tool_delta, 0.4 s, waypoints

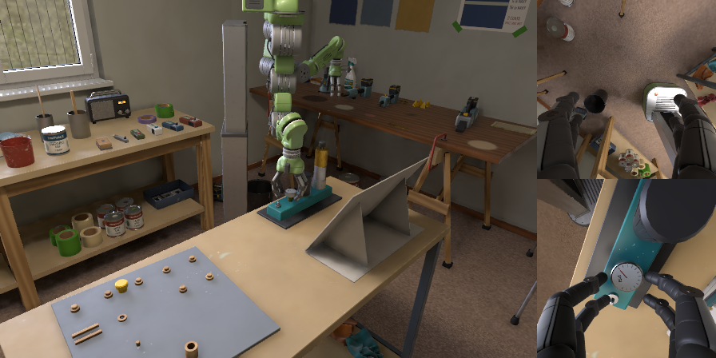R 89 661 1236, -1 100 0, 94 1 -33, 51, tips 19 -34 147, 18 33 147, -18 32 147, -18 -32 147. L 378 518 2206, 0 100 0, 4 0 -100, 126, tips 18 74 147, 18 -74 147, -18 -74 147, -18 74 147. Base. Camera 751, 1 44 90, 100 -2 0

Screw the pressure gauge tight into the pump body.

R503508500499500451499t500501500i500499500m500500500r500501500 L500500501 B500500500
